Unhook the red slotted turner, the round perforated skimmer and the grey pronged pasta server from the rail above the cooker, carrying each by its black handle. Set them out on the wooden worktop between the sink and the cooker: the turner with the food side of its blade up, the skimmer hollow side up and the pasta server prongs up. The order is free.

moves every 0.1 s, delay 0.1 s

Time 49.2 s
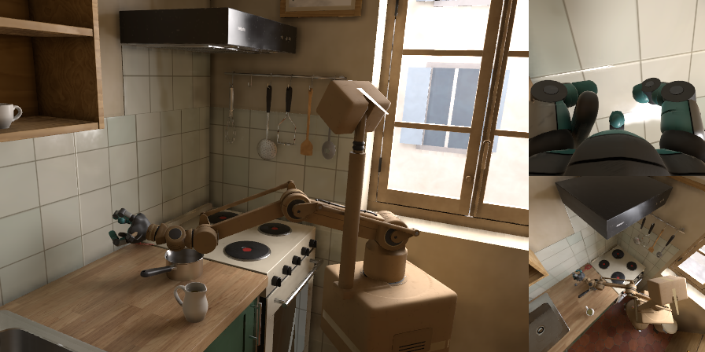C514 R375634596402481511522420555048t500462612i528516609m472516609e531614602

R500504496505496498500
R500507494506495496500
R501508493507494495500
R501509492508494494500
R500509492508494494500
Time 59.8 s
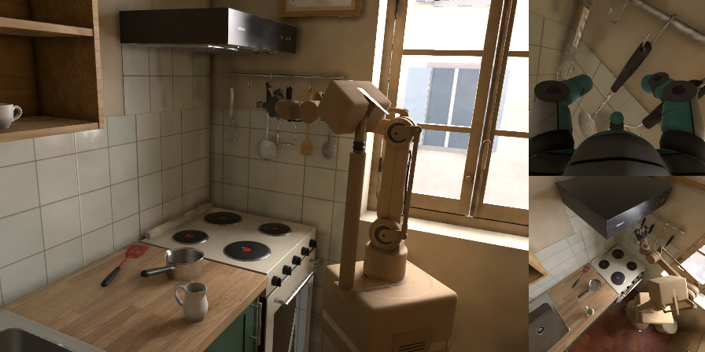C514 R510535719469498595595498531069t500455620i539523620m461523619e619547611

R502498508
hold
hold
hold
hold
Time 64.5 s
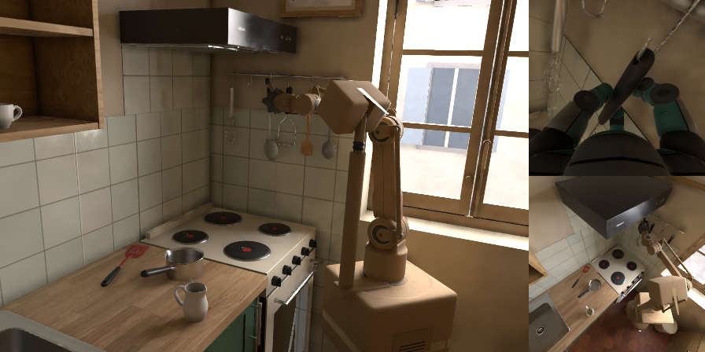C514 R507534738466505594594502534031t500483622i526515620m473515620e609548619

R497496493489496506500
R496497493489498508500
R495497493490500511500
R494497494491501513500
R493496494492502514500
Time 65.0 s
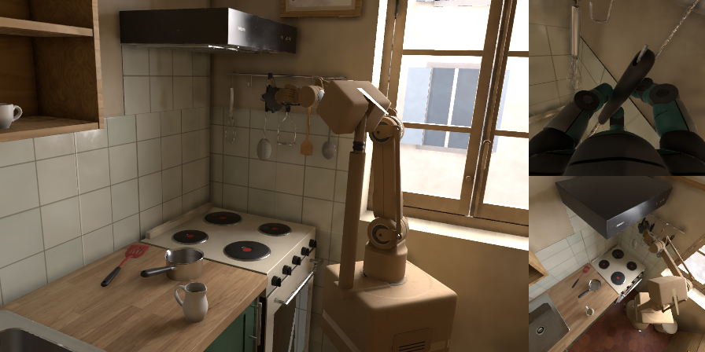C514 R505532734458516589590521538030t500483622i525514620m473515620e609548619

R492496495492502515500
R492495495492502515500
R493494495492503516500
R493493495492503516500
R493492495492503517500
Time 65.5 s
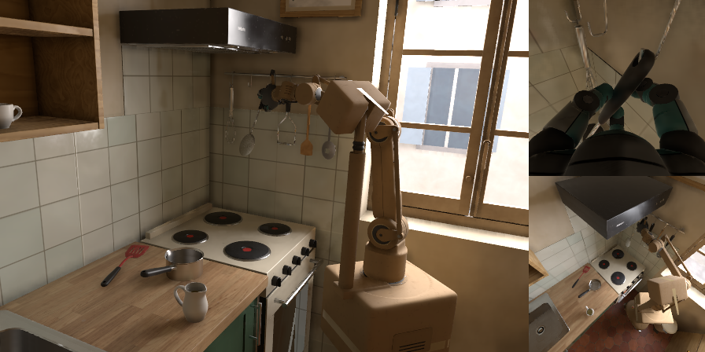C514 R501531732457518589583546531030t500483622i525514620m473515620e607548620

R493492495491503517500
R494491496491503517500
R494490496491502517500
R495490497492502517500
R495490497492503517500
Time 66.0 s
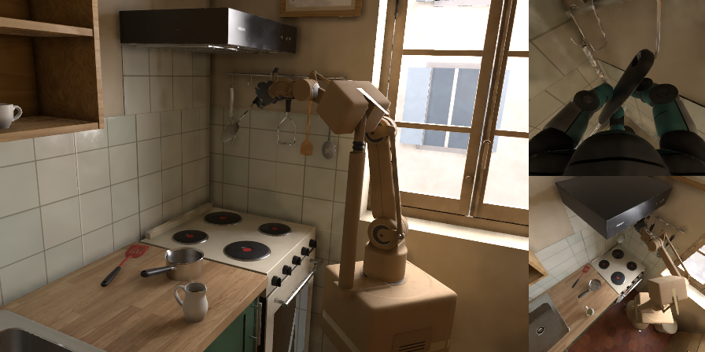C514 R497526730456518588564575517030t500483622i525514620m473515620e604549622

R495490498491503517500
R496489498491503517500
R497488498491503517500
R497487499491503516500
R498486500493502514500
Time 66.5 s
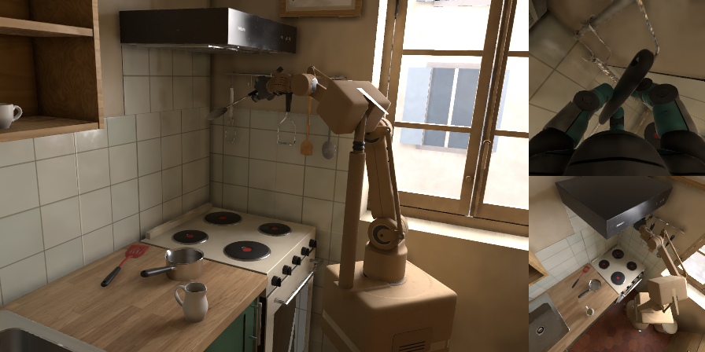C514 R495521729455517588538592501030t500483622i524514620m473515620e601550624

R499485500495502510500i506503500m496502499
R500485499497501506500t500508496i506503499m494503499
R501488499t500508497
R501493500i506503499m495503499
Rt500506497i505503500m499501499
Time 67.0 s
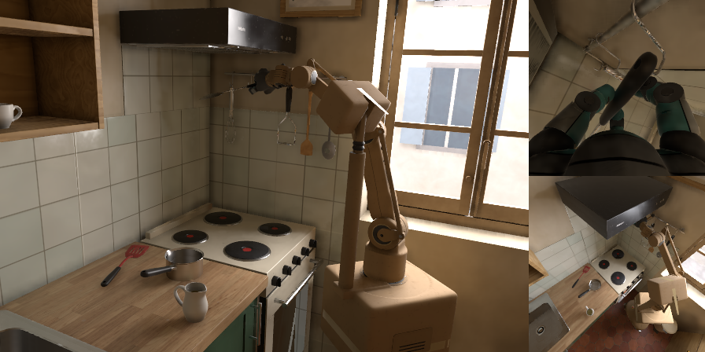C514 R494514729455517588523597493035t500486621i529517619m469518620e596551627

Rt500506497i503502501m503498500
hold
R499499497
R492500488501498499500
R483502477502495498500
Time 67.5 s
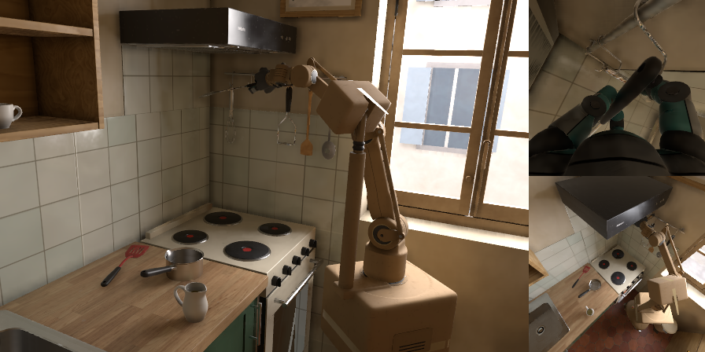C514 R494514729455517588523597493038t500489620i534519620m467519620e596552627

R475507471505491497500
R469511470507487495500
R469514474509484494500
R471515477509484494500
R473515479510484495500
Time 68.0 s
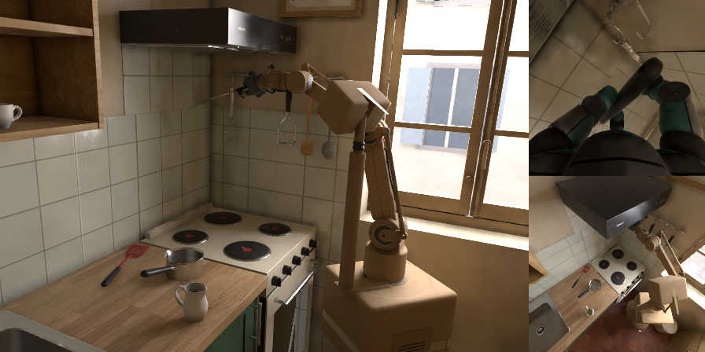C514 R480518716442513580531595507038t500489620i534520620m467519620e598550623

R474514480510484495500
R476514480511484496500
R478514480512484496500
R479515480512484497500
R479515480512485497500
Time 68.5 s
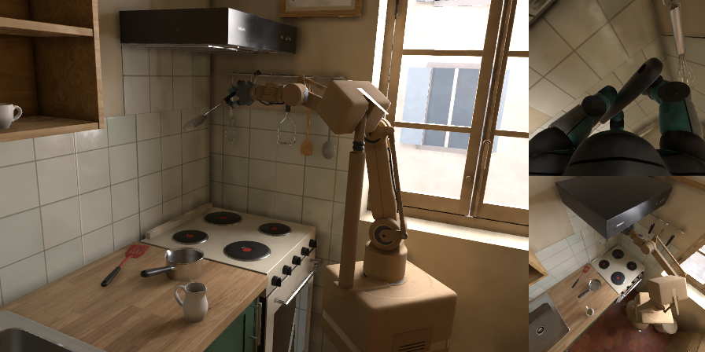C514 R467526706423505563534588534038t500489620i534520620m467519620e600550621

R480515479512485498500
R481514477513485498500
R483514477513485500500
R483514476513486501500
R484514475514486501500
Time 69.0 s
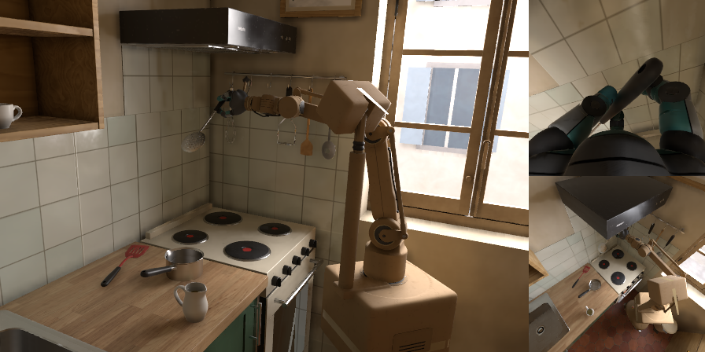C514 R456534695409498541525576560038t500489620i534520620m467519620e600550621

R484514474514486501500
R485515474514486502500
R486515473514486502500
R487515472514486503500
R488515471514486504500
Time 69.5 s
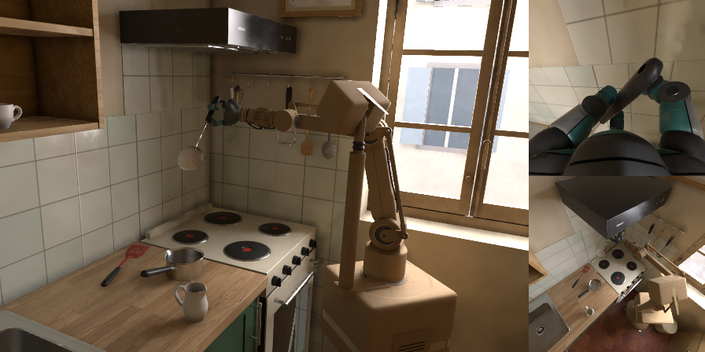C514 R448542682402488517507558581038t500489620i534520620m468519620e597550622

R488515470514486504500
R489516469514487504500
R490516468513487505500
R490516467513487505500
R491517466514487506500
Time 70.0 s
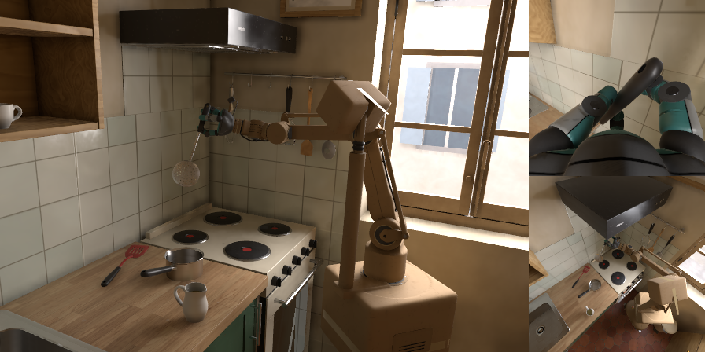C514 R441550666402481491484536592037t500489620i534520620m468519620e592552624

R492517466514487506500
R492517465514487506500
R493518464514487506500
R494519464514487507500
R494519464514488507500
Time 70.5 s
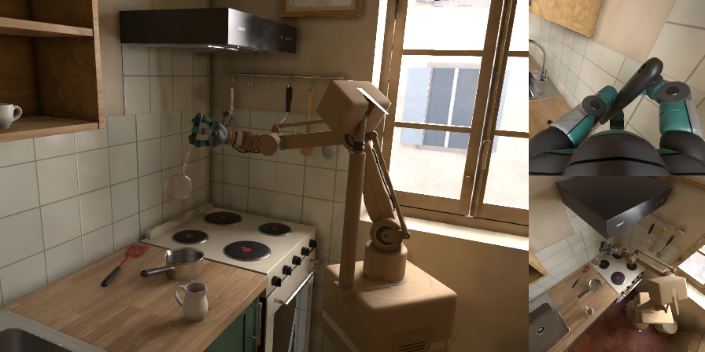C514 R436559648409477464461510592037t500489620i534520620m468518620e584555626

R494519463514488507500
R496520462514487508500
R497520463514487508500
R497521463514488508500
R498521463513488508500
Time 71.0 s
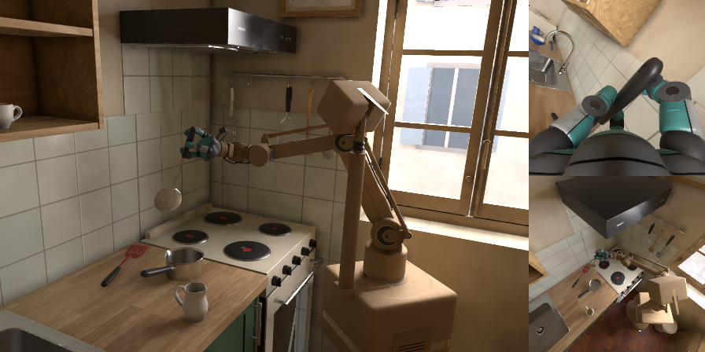C514 R433569629422479441443482580037t500489620i534520620m468518620e576559626

R499521462513488508500t500506497m506497499
R500522463513488508500t500509495m508495498
R501522463514488508500t500511493
R501522464513487509500t500511493m509495497
R502523464513487509500m510494496
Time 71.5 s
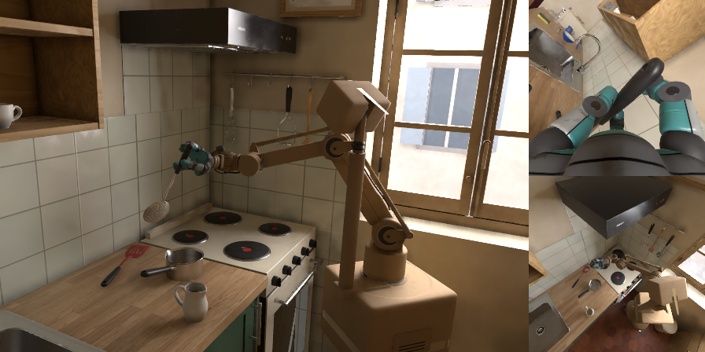C514 R432581610439486422433457560035t500489620i534520620m470517620e567564625

R502524464512488509500
R504524464512488509500
R505524466512487509500
R505524467512487509500
R505524467512487509500
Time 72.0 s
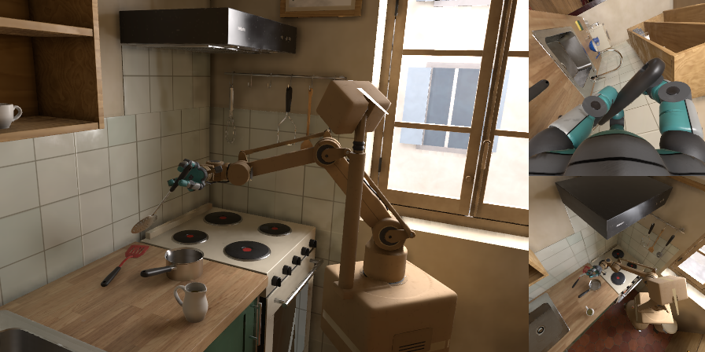C514 R433593592457495410431437536034t500489620i535520620m472516620e559571622

R506525467511486509500
R507526468511486510500
R508527469510486510500
R509527470510486509500
R509528471510486509500
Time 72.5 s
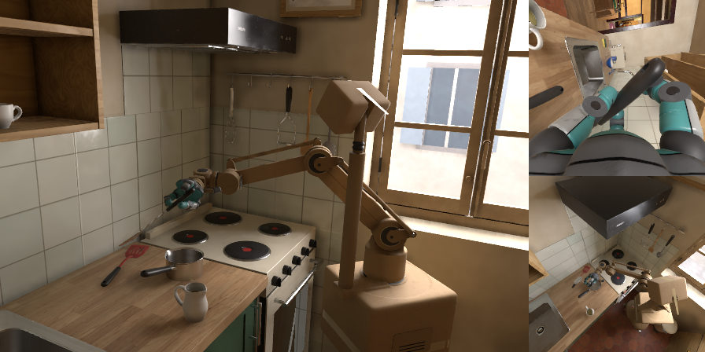C514 R435607574482511402439421503034t500489620i535520620m472516620e551578617

R509528472509485509500
R509529473509485510500
R510530473509485510500
R510531474508485509500
R510533475508484509500
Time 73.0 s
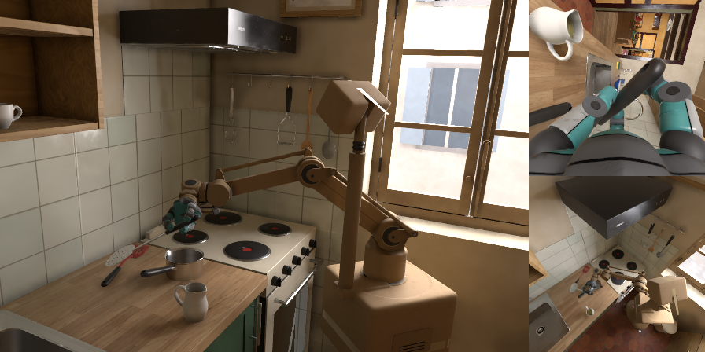C514 R440623559504526403455414475034t500489620i535520620m472516620e544587611

R510536476507484509500
R510540478507485508500
R509542481506487507500
R506540488504491505500
R504534494502495503500
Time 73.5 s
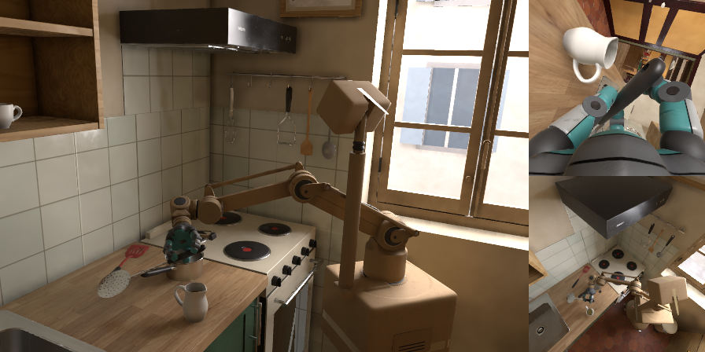C514 R444641548523538410475413457034t500489620i535520620m472516620e537599604

R502527499501498501500
R501520500
R500515500
R500510500
R500506500m499501500
